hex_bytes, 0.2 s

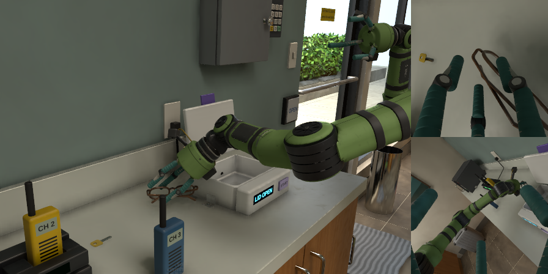R 375 32 1071, -91 7 -42, -39 26 88, 102. L -102 397 884, -73 68 1, 8 6 100, 47. Camera 464, 1 28 96, 100 -2 0

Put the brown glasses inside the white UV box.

80080080080080080000185D8285FA88D7FE77998F
